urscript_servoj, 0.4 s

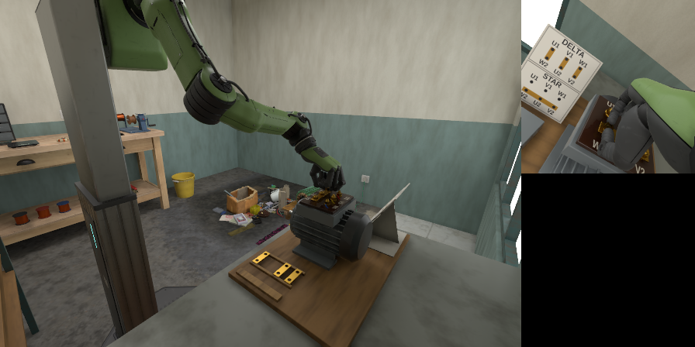R joints -13 43 90 -79 97, 334 -544 188, 1 -9 -100, 3 -100 9, 1, tips 18 35 105, 18 58 108, 7 44 63, -10 42 56. Torso joints 944. Base. Camera -271 -861 469, 68 66 -32, 70 -72 -1
servoj([-0.2252, 0.7527, 1.5659, -1.3756, 1.6998])
rq_move(251)
set_thumb([0.018, 0.035, 0.105])
set_index([0.018, 0.058, 0.108])
set_middle([0.007, 0.044, 0.063])
set_ring([-0.010, 0.042, 0.056])
set_torso([0.944])
set_base([0.000, 0.000, 0.0000])

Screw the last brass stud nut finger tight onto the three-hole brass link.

servoj([0.0736, 0.6419, 1.3029, -1.7593, 2.0787])
rq_move(255)
set_thumb([0.018, 0.038, 0.103])
set_index([0.019, 0.052, 0.105])
set_base([0.000, 0.000, 0.0002])
